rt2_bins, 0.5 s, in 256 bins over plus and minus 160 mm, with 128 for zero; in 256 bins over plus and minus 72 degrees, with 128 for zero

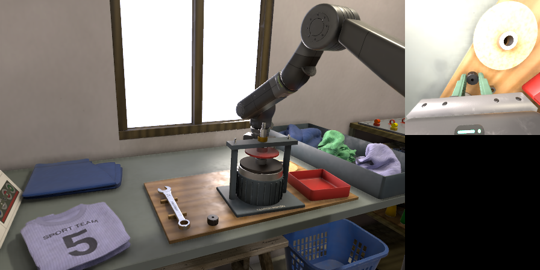R 736 -21 27, 0 0 -100, -85 -53 0, 28. Base. Camera -19 618 423, 85 -45 -28, -47 -88 2

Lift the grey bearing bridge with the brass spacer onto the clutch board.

0 128 128 133 128 128 128 159 128 128 128
